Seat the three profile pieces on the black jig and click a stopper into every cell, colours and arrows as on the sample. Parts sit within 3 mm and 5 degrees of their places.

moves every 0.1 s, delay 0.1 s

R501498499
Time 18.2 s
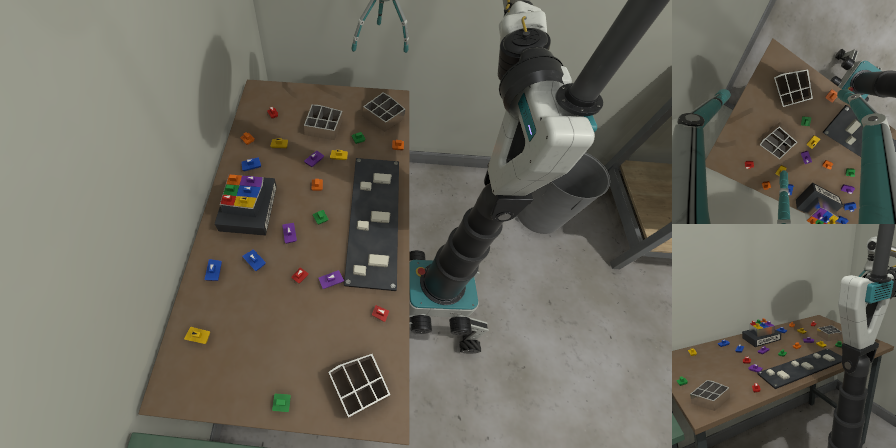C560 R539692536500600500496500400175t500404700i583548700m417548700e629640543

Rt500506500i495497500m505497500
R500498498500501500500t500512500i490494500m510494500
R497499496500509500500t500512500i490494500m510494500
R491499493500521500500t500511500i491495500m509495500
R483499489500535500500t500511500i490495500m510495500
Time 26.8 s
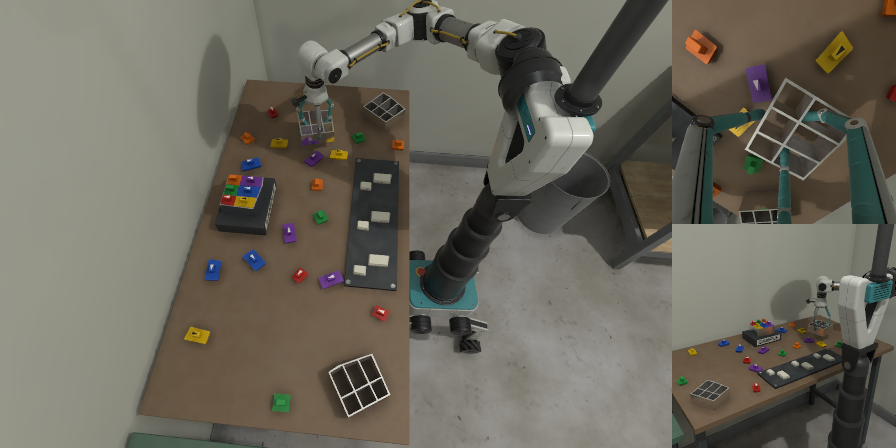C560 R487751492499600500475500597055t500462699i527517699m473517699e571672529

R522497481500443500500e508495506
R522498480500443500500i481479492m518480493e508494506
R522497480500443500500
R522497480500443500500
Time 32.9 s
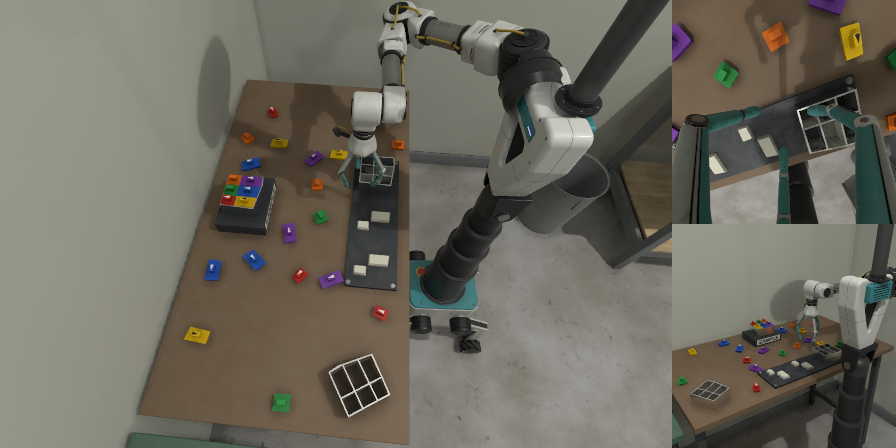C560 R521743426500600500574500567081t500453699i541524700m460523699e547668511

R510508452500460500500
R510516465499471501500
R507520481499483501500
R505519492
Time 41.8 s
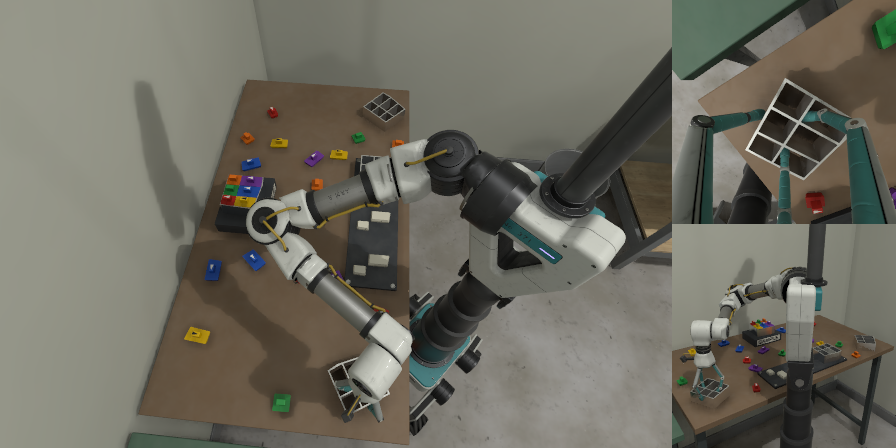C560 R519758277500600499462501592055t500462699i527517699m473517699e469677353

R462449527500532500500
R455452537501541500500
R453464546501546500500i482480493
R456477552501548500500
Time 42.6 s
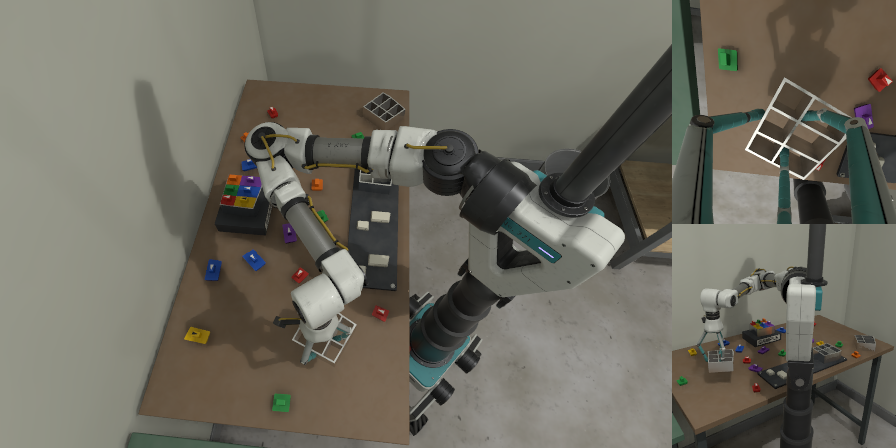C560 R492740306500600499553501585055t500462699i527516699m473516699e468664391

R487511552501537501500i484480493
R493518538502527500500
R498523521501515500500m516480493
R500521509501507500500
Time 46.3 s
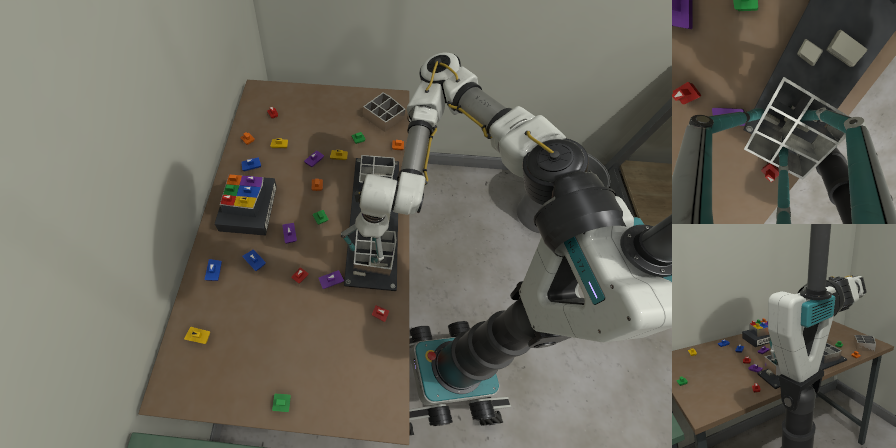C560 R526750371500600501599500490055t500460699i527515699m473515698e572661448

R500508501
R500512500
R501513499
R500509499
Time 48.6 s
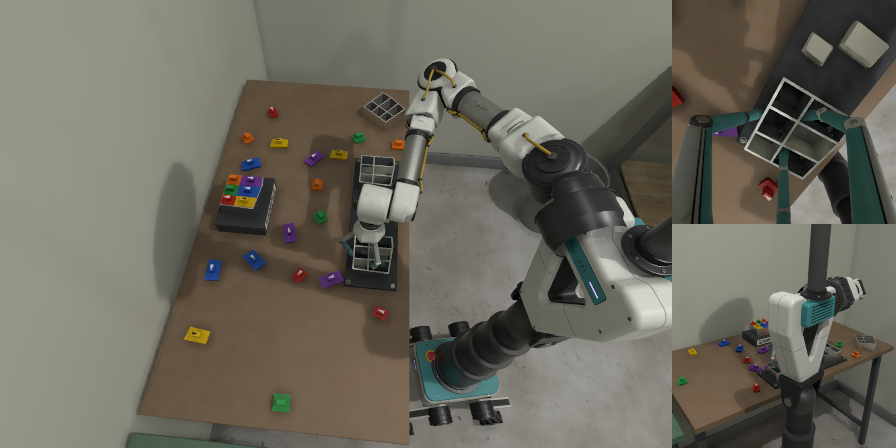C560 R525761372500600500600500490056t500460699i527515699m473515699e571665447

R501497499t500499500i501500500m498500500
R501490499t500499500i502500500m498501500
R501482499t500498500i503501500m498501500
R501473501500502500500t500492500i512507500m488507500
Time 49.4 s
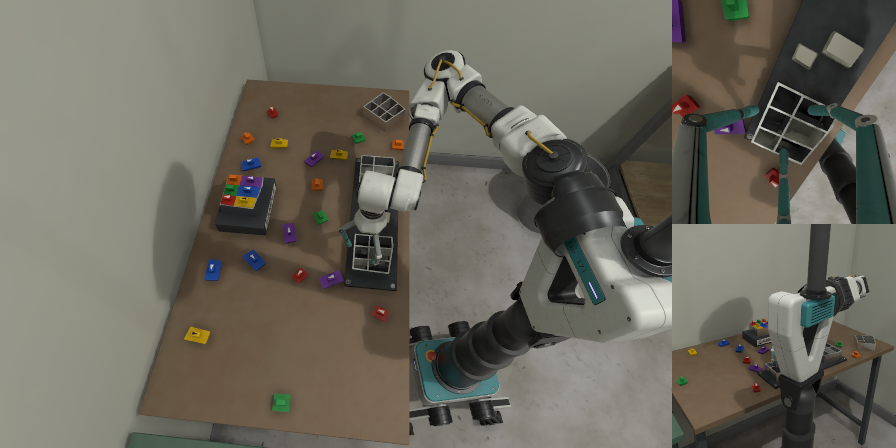C560 R526750377500600500596500472084t500451699i542524699m458524699e577659450

R509498553501553500500i499499500
R510498556501557500500m501500500
R510499557501558500500
R509498557500558500500
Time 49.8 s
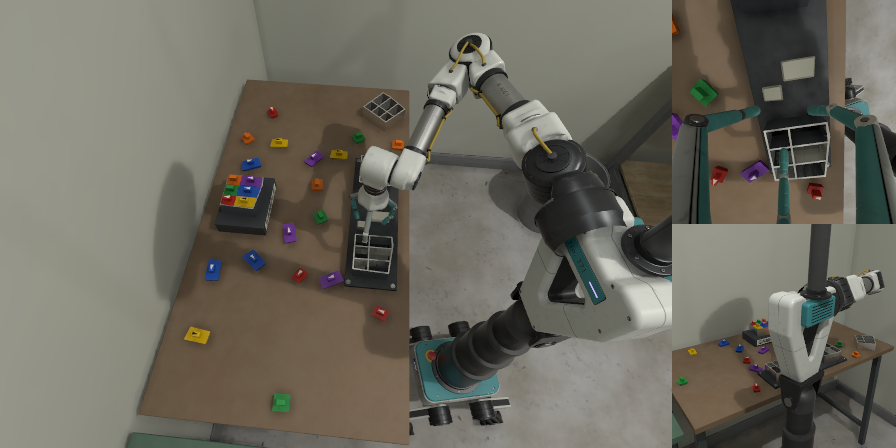C560 R528750394500600500565500424082t500452699i541523699m459524699e589653454

R509499557500558500500
R509499557500559500500e540480504
R510499557501559500500e537485502
R509498557501558501500e533486500
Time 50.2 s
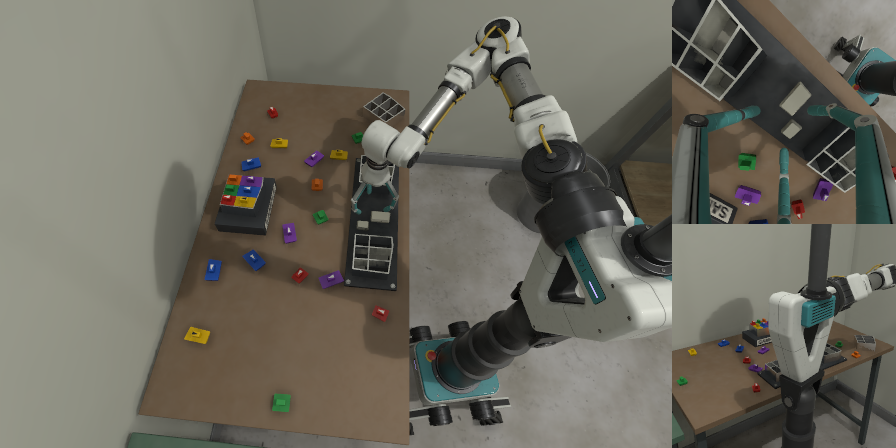C560 R531750414500600500500500400082t500452699i541523699m459524699e603644457

R510498557501558500500e528486499
R510499557501558500500e526488499
R509499556500559500500
R509499556501559500500
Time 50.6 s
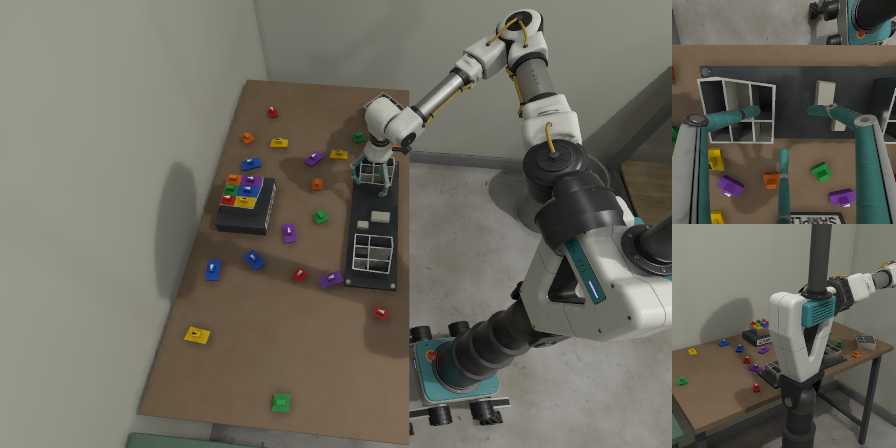C560 R534750434500600500435500424082t500452699i541523699m459524699e614639456

R509498557501558500500
R509498557501558500500
R509498557501558501500e509499499
R509498556501558501500e505503500
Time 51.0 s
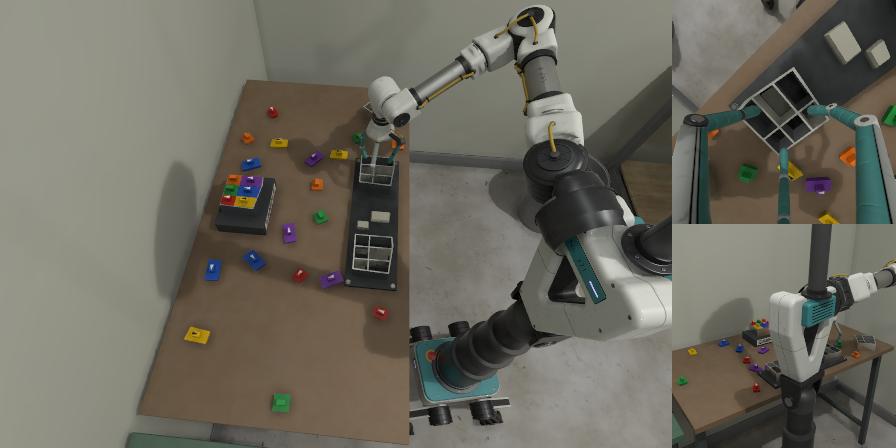C560 R537750455501600500401501485082t500452699i541523699m459524699e620637456

R509498557501558501500e503504500
R510499557500559500500
R510499557500559500500
R509498556500558500500
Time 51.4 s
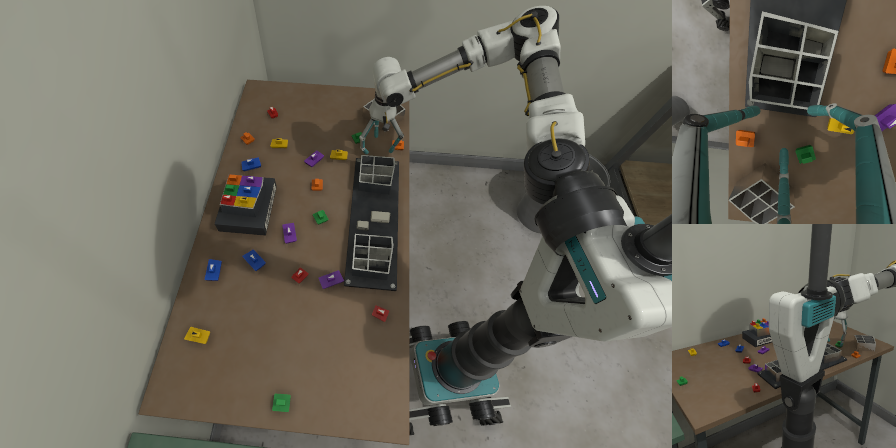C560 R540750478501600500421501561082t500452699i541523699m459524699e621637456

R508498556501558500500
R509498556501558500500
R509499557501558500500
R509499557501558500500e476515503
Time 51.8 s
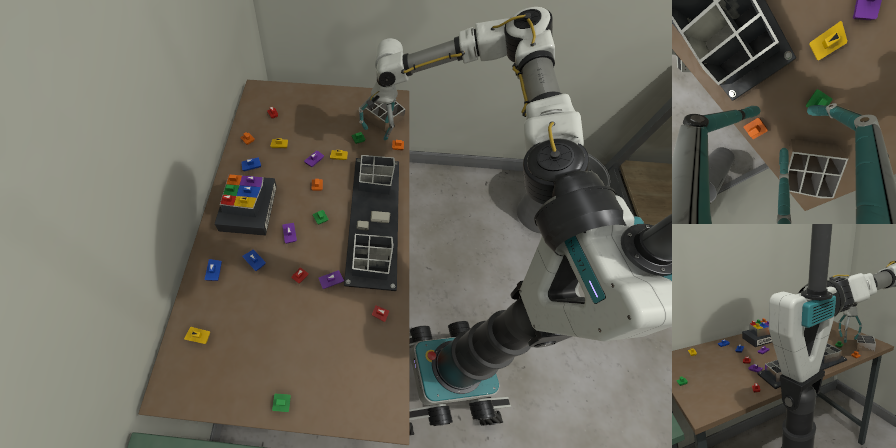C560 R543750498501600499479501598082t500452699i541523699m459524699e617638456

R509498557501558500500
R509498555501558500500
R509499553501555500500
R507503543501546500500
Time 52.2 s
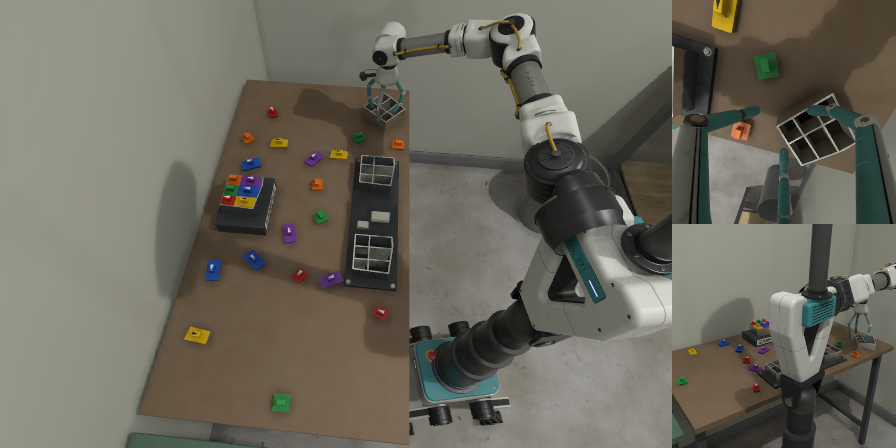C560 R546750516500600499539501592082t500452699i541523699m459524699e611642457

R505507531501533500500
R503511516501519500500
R503513506
R502509499
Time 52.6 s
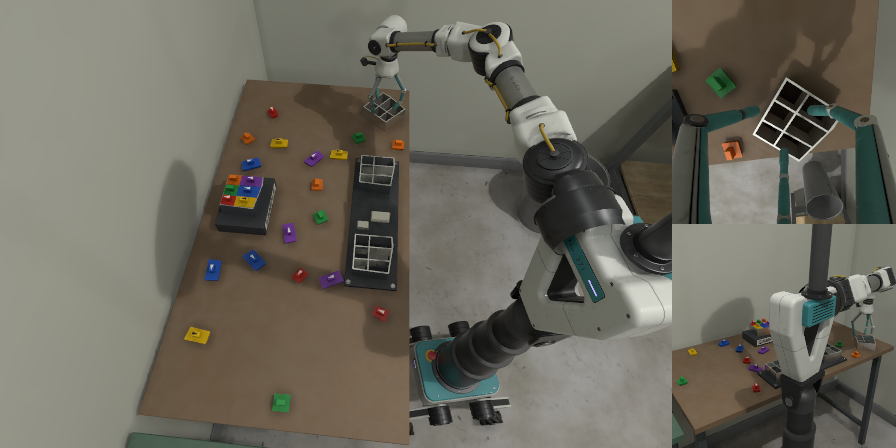C560 R547754527500600499571501570082t500452699i541523699m459524699e599648456

R502505497
hold
hold
hold
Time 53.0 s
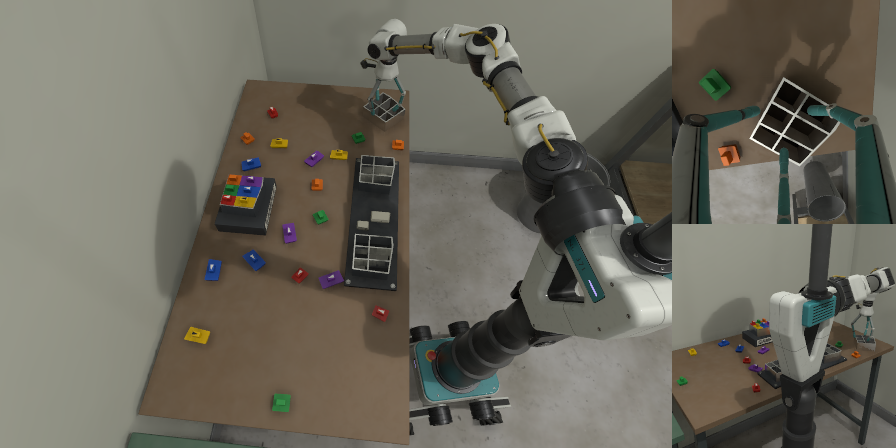C560 R547756527500600499571500570082t500452699i541523699m459524699e599648456

hold
hold
hold
R502497496
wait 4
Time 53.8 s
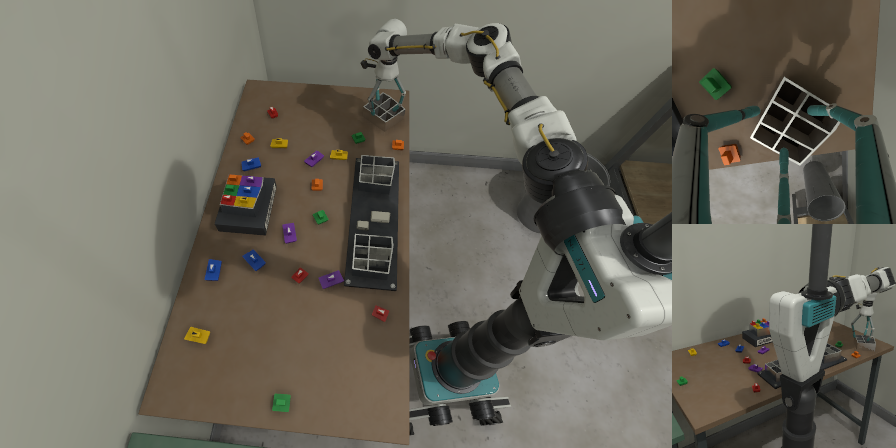C560 R547756527500600500571500570082t500452699i541523699m459524699e599648456

R502500497
R502503496500501500500
R502506496
R501509497
R501510498501500500500
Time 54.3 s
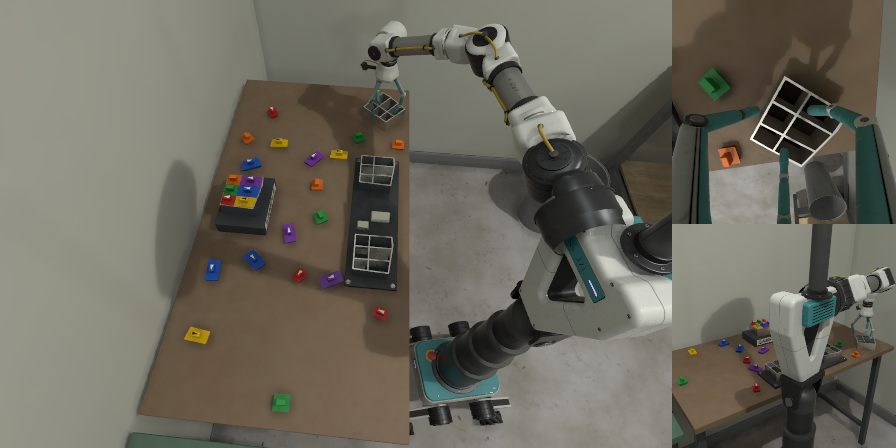C560 R547758526500600500572500569082t500452699i541523699m459524699e599648456

R501511497
R501509497
R502507497
R502504497
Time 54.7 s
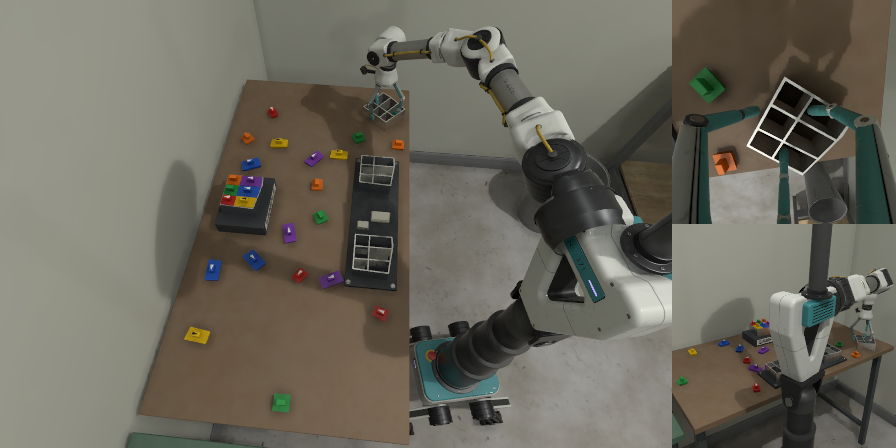C560 R547762526500600500572500570082t500452699i541523699m459524699e597650456

hold
hold
hold
R501499497t500503500i497499500m502498500
Rt500508500i493496500m507496500
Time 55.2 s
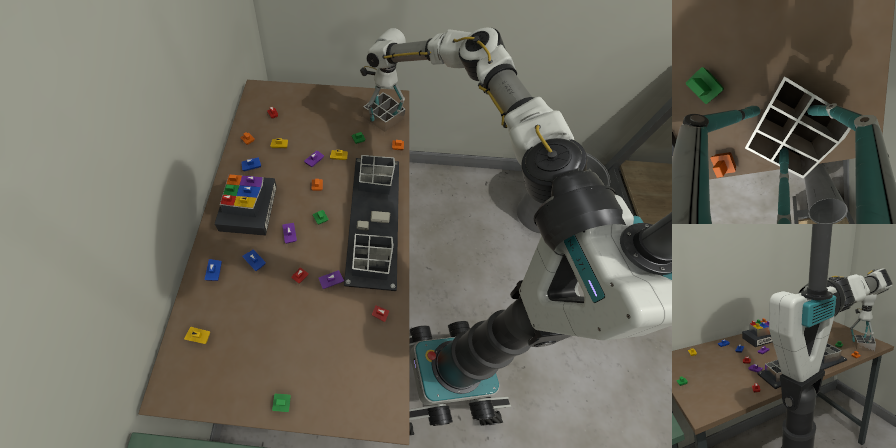C560 R547763526500600500572500570082t500452699i541523699m459524699e596650456

Rt500512500i489494500m510494500
Rt500512500i490494500m510494500
Rt500499500i490494500m510494500
Rt500503500i497497500m503497500
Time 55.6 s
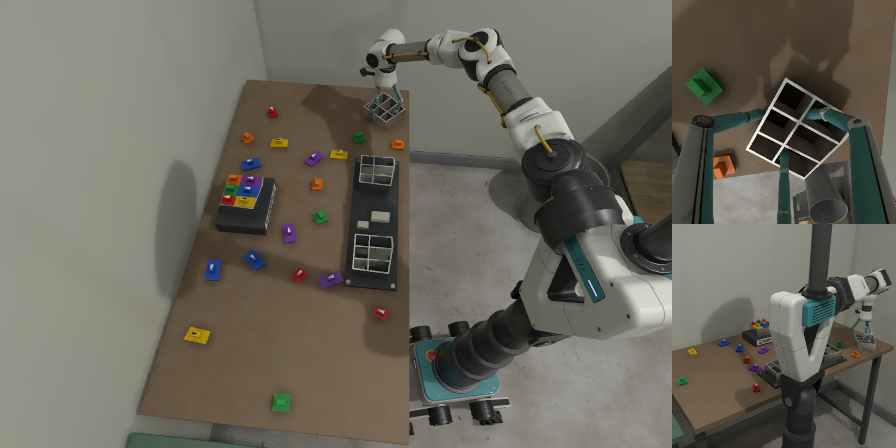C560 R547764526500600500572500570061t500461699i531519699m469519699e596651456

Rt500513498i488492497m511492497
Rt500524495i480487494m519487494
Rt500526494i477484492m522484493
Rt500527494i476482492m523482492
Ri476481492m523481492
R502496497t500525495i477480492
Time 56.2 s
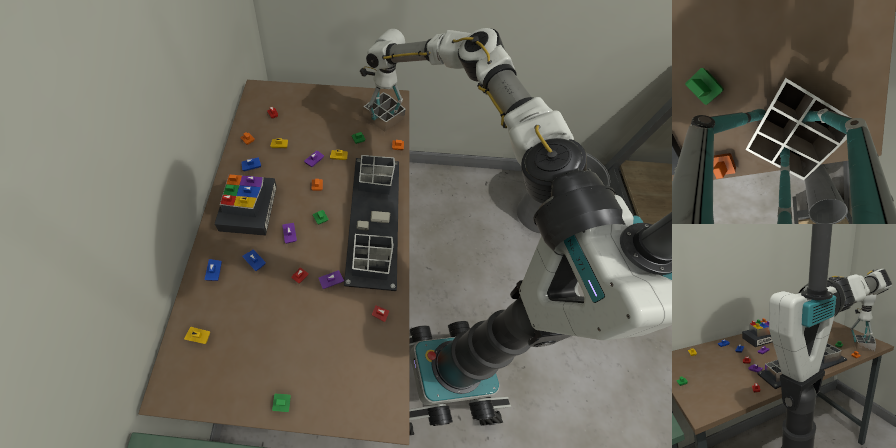C560 R547764526500600500572500570055t500463699i527518699m473518699e596651456

R502489496m522481492
R502479495500497500500
R501465487500487500500
R500454478500474500500t500525494i478479491m522480492
R497453466500459500500
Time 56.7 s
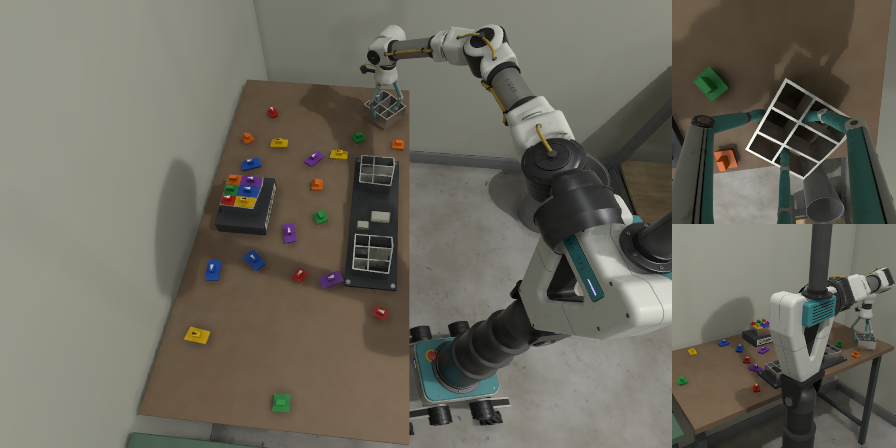C560 R547757525500600500566500575055t500462699i527517699m473517699e604645457

R496459459500449500500e533487501
R494474455499442500500i479479492m521479492
R494486454499440500500
R494495454499440500500
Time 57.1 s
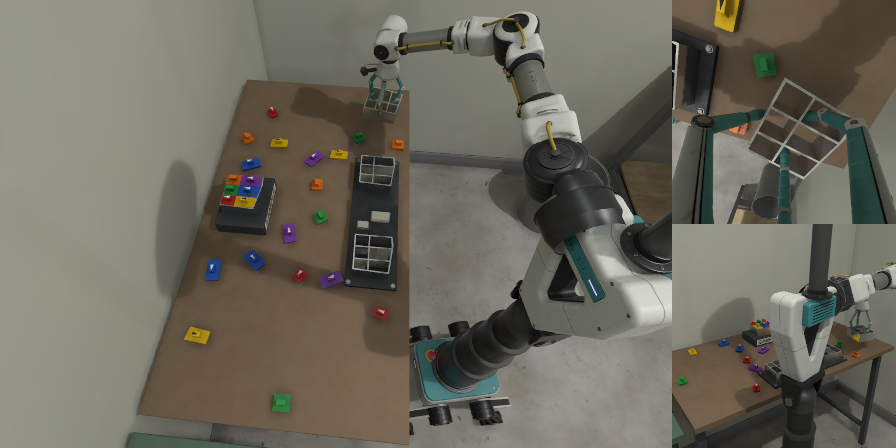C560 R545745511500600500510500599055t500462699i527517699m473517699e616640456

R494497454500440500500
R493498454500440500500i480479492m519480492
R494498453499439500500e508500499
R494498453499439500500
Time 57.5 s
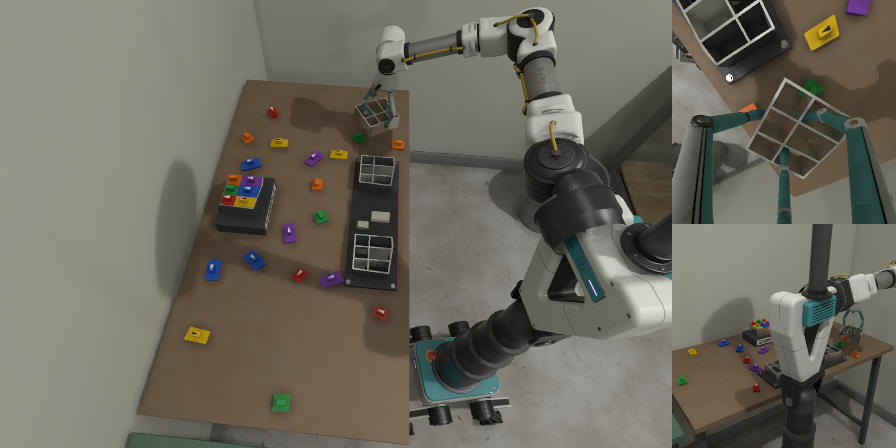C560 R542744496500600501441499581055t500462699i527516699m473516699e621637456

R494498454499440500500
R494497454500440500500
R494497454500440500500i481479492m518479493
R494497454499439500500e501501500
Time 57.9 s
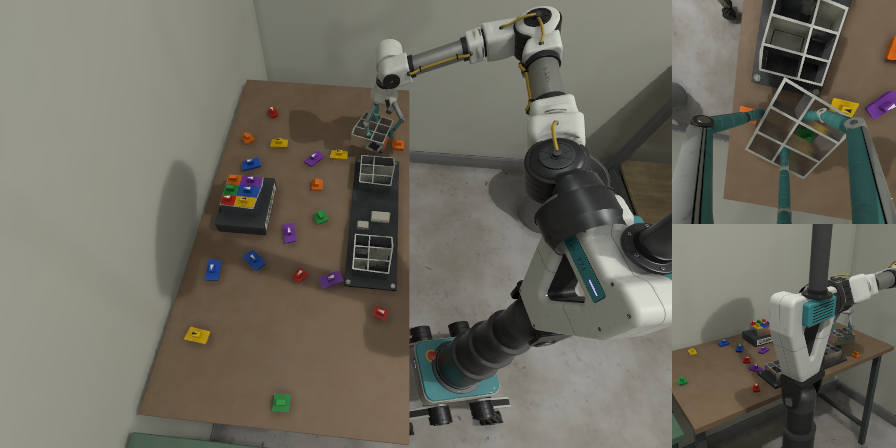C560 R540744482500600500404500530055t500461699i527516699m473516699e623637455

R494498454499439500500e497504501
R494498454499440500500e496505501
R494498454499440500500i482479493m517479493
R494498454499440501500
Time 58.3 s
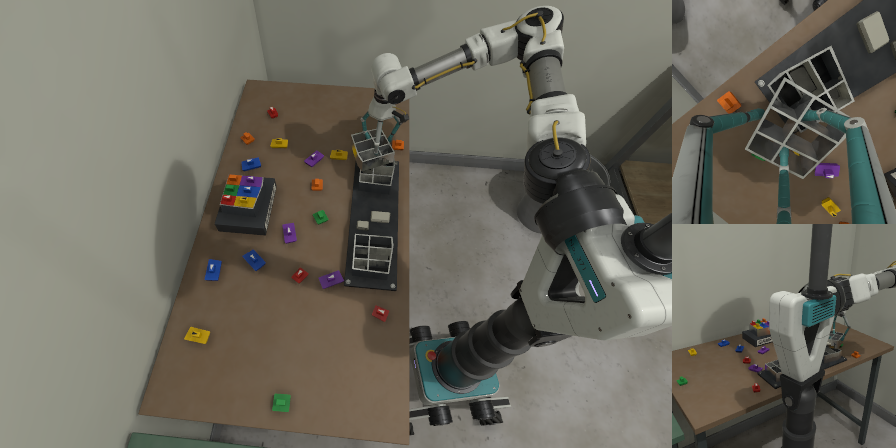C560 R538744464500600500413500450055t500461699i527516699m473516699e623637455

R493497454499439501500
R494498454500439501500
R494498454500439500500i483478492m516480493e489505502
R494498454500440500500e488507502
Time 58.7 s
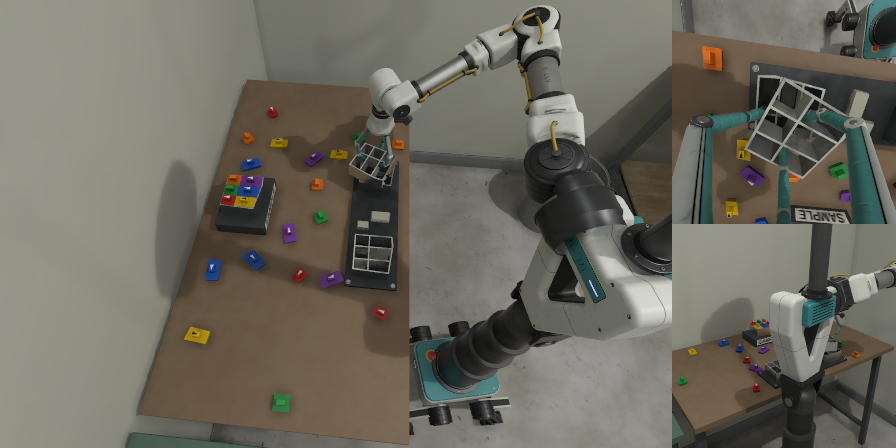C560 R535744451500600500461500408055t500461699i527515699m473515699e621637456

R494497454499440500500i484478493
R494498454499440500500
R494498454499439500500m515479493
R494498454500439500500
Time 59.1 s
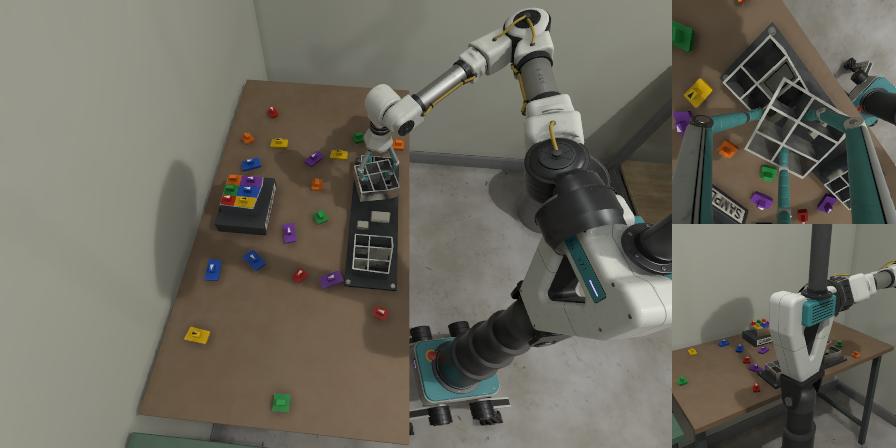C560 R533744435500600500532500405055t500460699i527515699m473515699e617639456

R494498455500440500500
R494500456500442501500
R495504459499446500500
R497514468499459500500
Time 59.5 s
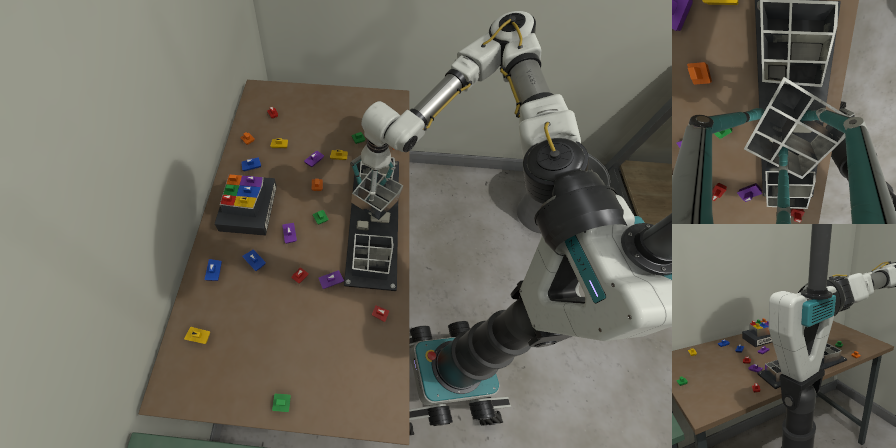C560 R530745420500600500587500451055t500460699i527515699m473514699e609641457

R498522479500473500500
R500526489500487500500
R501522496
R501513499
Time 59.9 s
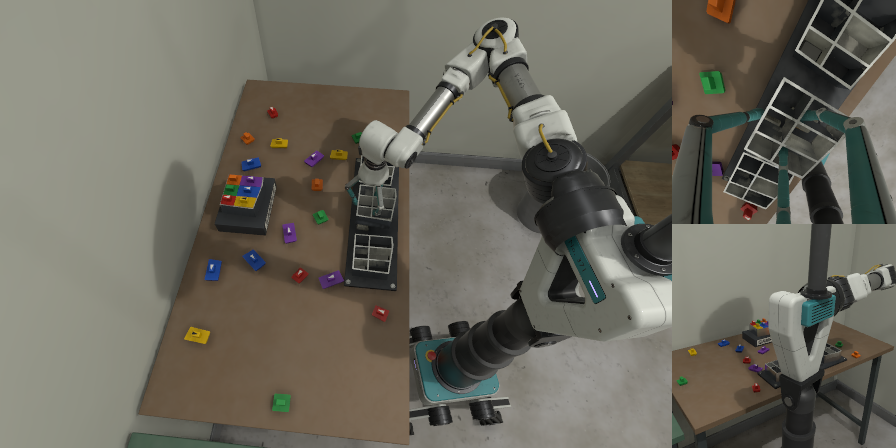C560 R529751411500600500599500489055t500460699i527515699m473514699e601645456

hold
hold
Ri485479493
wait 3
R501498499
R501498500
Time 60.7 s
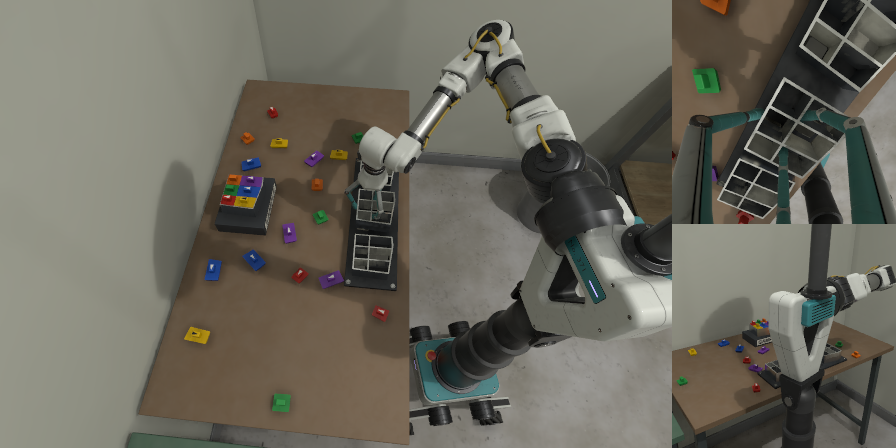C560 R529755411500600499599500489055t500460699i527515699m473514699e600646456

hold
R501498500
hold
R501498499
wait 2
R501499499
hold
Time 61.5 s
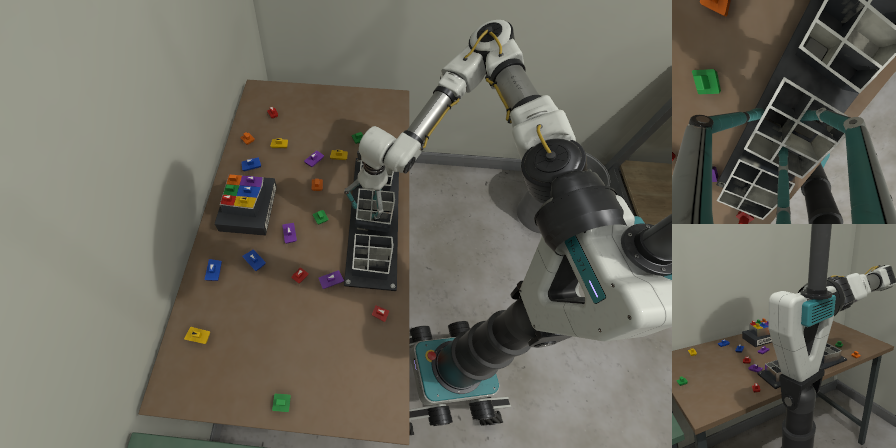C560 R529756411500600499599500489055t500460699i527515699m473514699e600646456

hold
hold
R501499499501499499500
R502501499501498498500
R501503499
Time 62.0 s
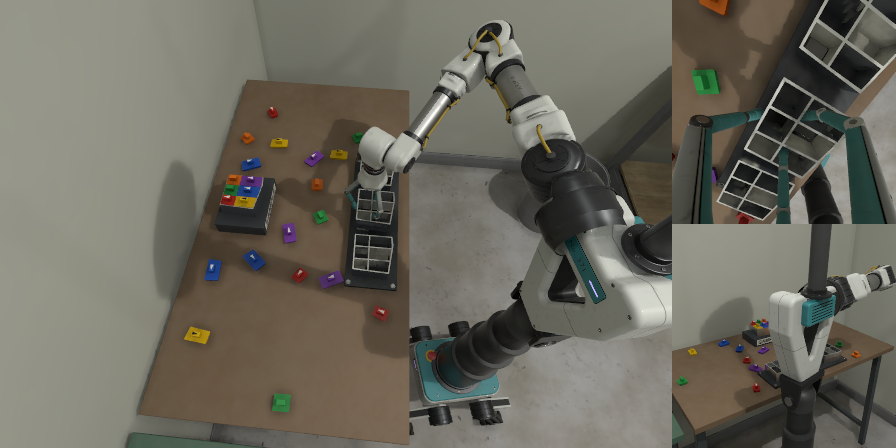C560 R529756411500600500599500490055t500460699i527515699m473514699e600646456

R501505499
R501506499
R502507499
R502506499
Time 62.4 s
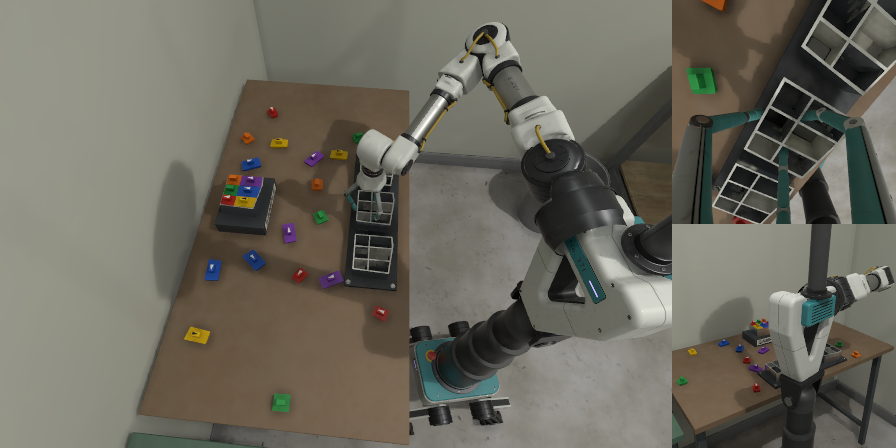C560 R529758411502600500600498491055t500460699i527515699m473514699e598647456

R502505499
R501503498
R501501498
R501501498
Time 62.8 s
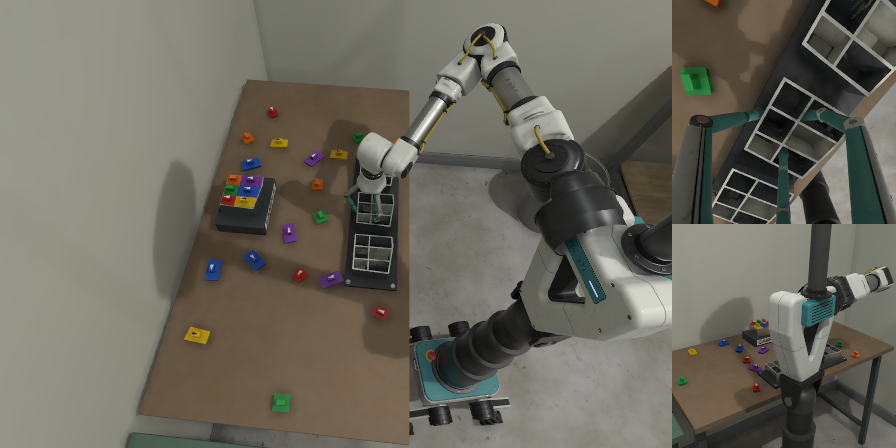C560 R529760411502600500600498491055t500460699i527515699m473514699e598648456

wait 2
Rt500514498i492490498m507490498
R501499499t500501500i500500501m500500501
Rt500499500i501500500m499500500
R501497499t500499500i501500500m499500500
R501491499t500499500i502500500m498500500
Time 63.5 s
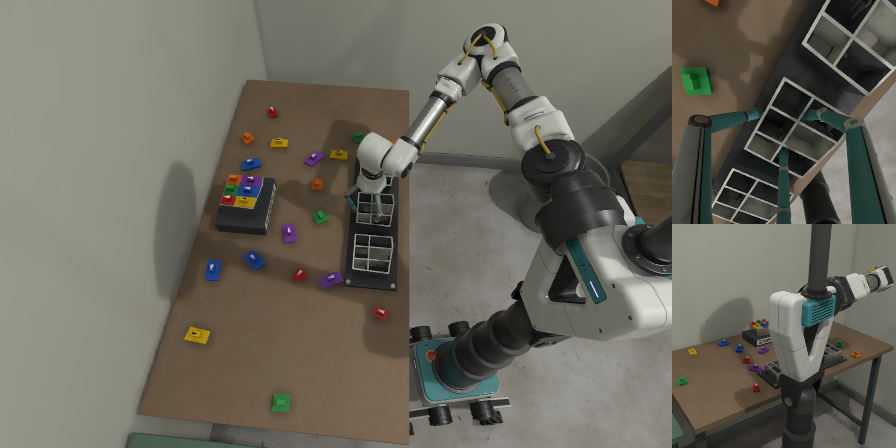C560 R529760411502600500600498491059t500458699i528516699m472516699e598648456

R500483498t500498500i502501500m498501500
R498476497t500493500i511506500m489506500
R494474495500502500500i513507499m487507500
R478480490500505500500t500497500i509505499m491505500
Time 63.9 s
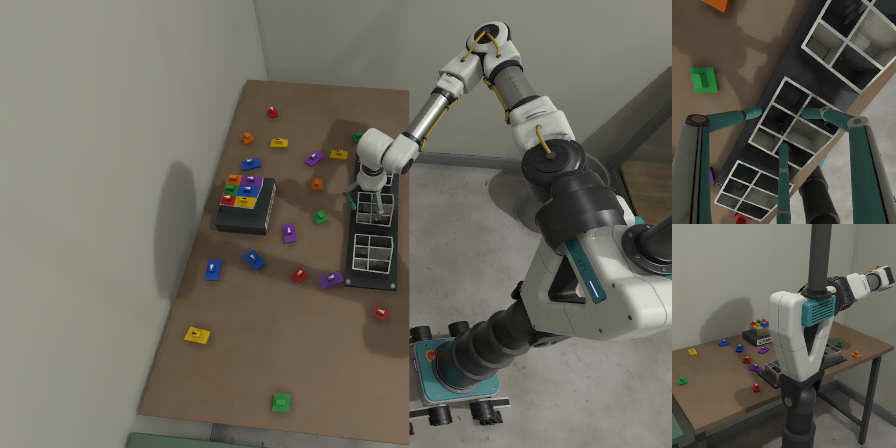C560 R529755411502600500600498491073t500453699i535520700m465520699e599647456

R461489482500509500500t500502500i502501500m498502500
R444496475500513500500t500504500m502500500
R434499470501515500500i498499501e439530483
R430499469501516500500e436526478
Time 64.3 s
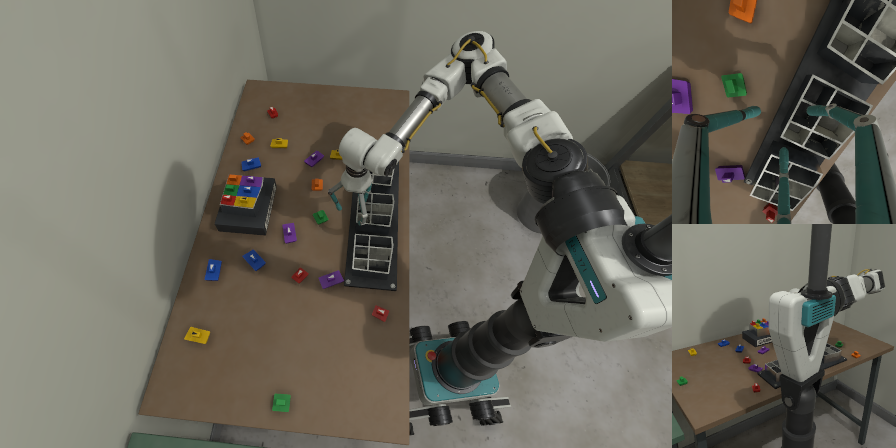C560 R514752405502600500598498480079t500454699i540523699m460523699e589651454

R430498468501516501500i499500500
R430498468501516501500
R430498467500516501500
R430498468500516501500
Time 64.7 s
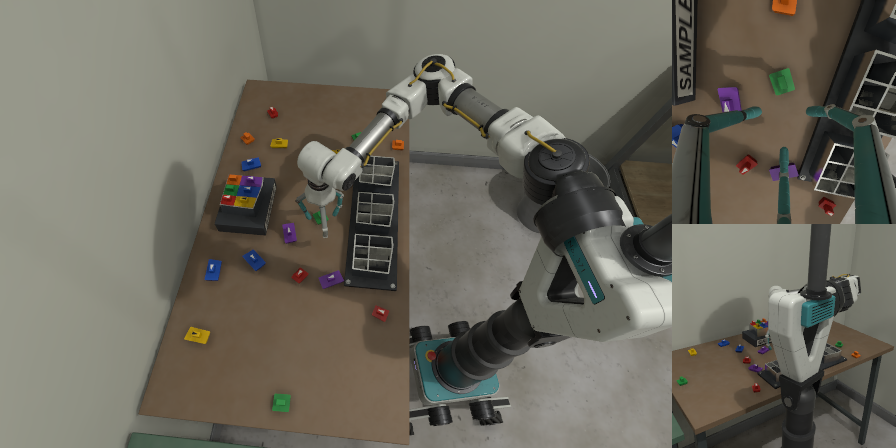C560 R486752393502600500591498459078t500455699i539522699m461523699e561662442

R430498468501517502500
R430499468501517502500
R430499468501516502500e447509445
R430498469500516501500e449505439
